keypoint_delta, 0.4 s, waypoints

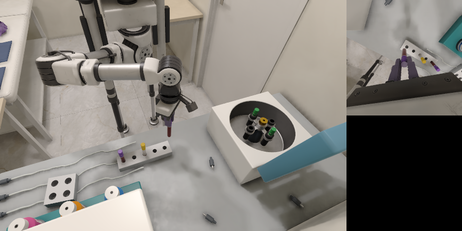R 1 558 434, 0 100 -1, -41 0 -91, 17. Base. Camera 775, 2 77 64, 100 -3 0

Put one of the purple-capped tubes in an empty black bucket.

R596430512497499496502499506 B500500500
